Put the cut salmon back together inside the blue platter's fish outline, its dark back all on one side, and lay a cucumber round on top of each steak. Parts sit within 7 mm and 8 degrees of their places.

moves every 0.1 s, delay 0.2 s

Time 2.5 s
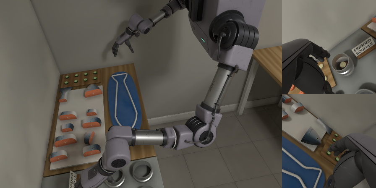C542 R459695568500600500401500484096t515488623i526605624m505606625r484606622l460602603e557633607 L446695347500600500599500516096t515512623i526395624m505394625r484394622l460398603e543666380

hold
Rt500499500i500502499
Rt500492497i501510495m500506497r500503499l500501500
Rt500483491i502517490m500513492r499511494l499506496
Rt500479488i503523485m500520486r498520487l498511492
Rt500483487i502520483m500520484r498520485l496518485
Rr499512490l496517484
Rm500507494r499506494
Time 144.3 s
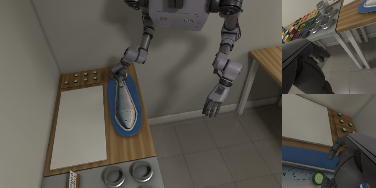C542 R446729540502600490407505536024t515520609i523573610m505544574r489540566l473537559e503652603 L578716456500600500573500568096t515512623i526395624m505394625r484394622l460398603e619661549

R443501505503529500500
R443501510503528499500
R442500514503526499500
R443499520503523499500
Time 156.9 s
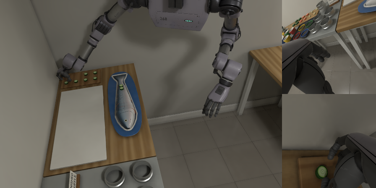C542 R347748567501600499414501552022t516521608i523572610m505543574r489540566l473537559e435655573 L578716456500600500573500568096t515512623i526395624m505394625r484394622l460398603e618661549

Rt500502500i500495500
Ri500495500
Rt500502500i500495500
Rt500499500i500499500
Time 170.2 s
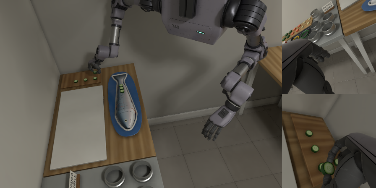C542 R410729560498600497420500559012t515526608i522563610m505543569r488541561l473538555e467625595 L573716421500600500588500547096t515512623i526395624m505394625r484394622l460398603e636661500

R540500459498483500500
R541501459498484500500
R541501459498483501500
R540500459498483500500
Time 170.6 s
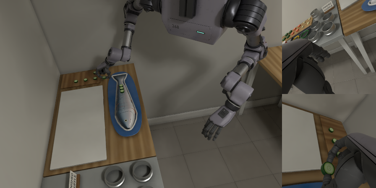C542 R430729540499600494407501536012t515526608i522563610m505543569r488541561l473538555e487639597 L573716421500600500588500547096t515512623i526395624m505394625r484394622l460398603e636661500

R540500459498483500500
R539500460498484500500
R536500464498486500500
R528500473498489499500
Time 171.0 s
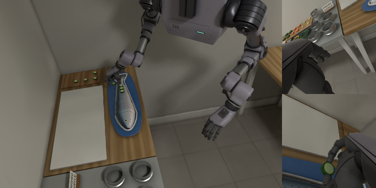C542 R445729525500600492401501515012t515526608i522563610m505543569r488541561l473538555e514653589 L573716421500600500588500547096t515512623i526395624m505394625r484394622l460398603e636661500

R518500482498492499500
R509500491
R503500497500498500500
hold
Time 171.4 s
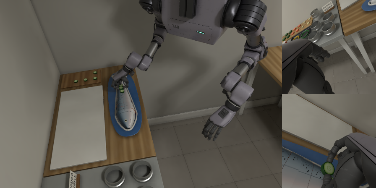C542 R454729516502600490400502503012t515526608i522563610m505543569r488541561l473538555e528658581 L573716421500600500588500547096t515512623i526395624m505394625r484394622l460398603e636661500

hold
hold
hold
R500505501
R500510501
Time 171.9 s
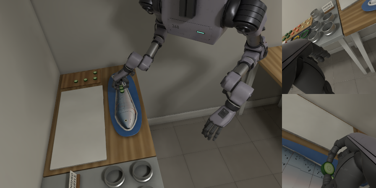C542 R454729516502600491400502502012t515526608i522563610m505543569r488541561l473538555e528658581 L573716421500600500588500547096t515512623i526395624m505394625r484394622l460398603e636661500

R500518501
R500524501
R500524501
R500518502t500502500
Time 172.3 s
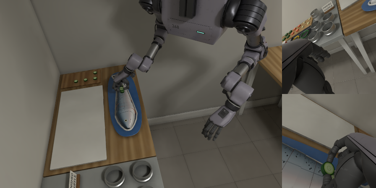C542 R454734517502600491400502502012t515526608i522563610m505543569r488541561l473538555e528659579 L573716421500600500588500547096t515512623i526395624m505394625r484394622l460398603e636661500

R500511501t500501500i500499500
Rt500499500i500501500
R500501500
Rt500499500i500501500
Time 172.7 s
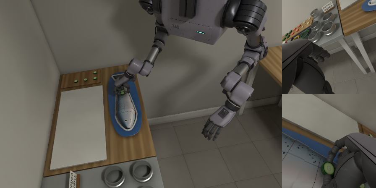C542 R454741517502600491400502502013t515526609i522564610m505543569r488541561l473538555e528661577 L573716421500600500588500547096t515512623i526395624m505394625r484394622l460398603e636661500

Rt500499500i500501500
Rt500496500i500503500
Rt500493501i501508500m500500502r500500502l500500501
Rt501495500m500500503r500499503l500499503
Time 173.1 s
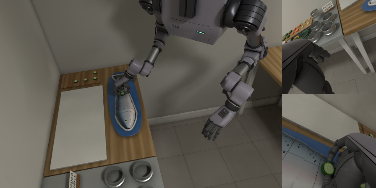C542 R454741517502600491400502502016t515523608i523566610m505543569r488541561l473538555e528661578 L573716421500600500588500547096t515512623i526395624m505394625r484394622l460398603e636661500

Rt501499500m500500504r500499504l500499503
Rm500500503l500500503
Rm500500502
Rr500500501l500500501
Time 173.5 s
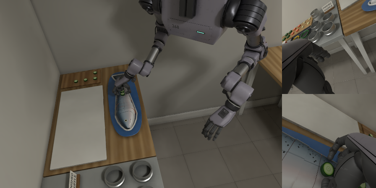C542 R454741517502600491400502502024t516520609i523573610m505543573r489540565l473538559e528661578 L573716421500600500588500547096t515512623i526395624m505394625r484394622l460398603e636661500

R500497500
R500491500
R500481500
R499473500
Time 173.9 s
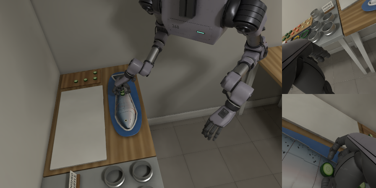C542 R454739517502600491400502502023t516520609i523573610m505543574r489540566l473538559e528660578 L573716421500600500588500547096t515512623i526395624m505394625r484394622l460398603e636661500

R495475503500501500500
R488481507
R475490515501502500500
R464497522501503500500
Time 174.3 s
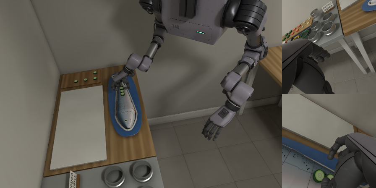C542 R451730519502600490400502503023t516520609i523573610m505543574r489540566l473538559e524656584 L573716421500600500588500547096t515512623i526395624m505394625r484394622l460398603e636661499

R455500526501504500500
R453500528502504500500
R451500529502504500500
R450500529502504501500
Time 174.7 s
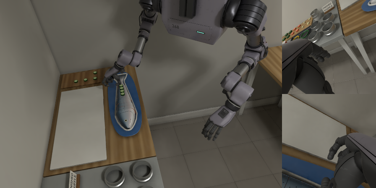C542 R431729530502600492400502509023t516520609i523573610m505543574r489540566l473538559e497645594 L573716421500600500588500547096t515512623i526395624m505394625r484394622l460398603e636661499

R450500530502505501500
R450500529502505500500
R450500530502504500500
R451500529502504501500
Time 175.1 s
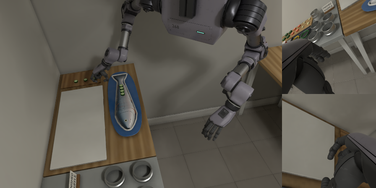C542 R413729541501600494401502515023t516520609i523573610m505543574r489540566l473538559e472630595 L573716421500600500588500547096t515512623i526395624m505394625r484394622l460398603e636661499

R452500529502504501500
R451500529502504500500
R450500530502504500500
R451500529502504500500
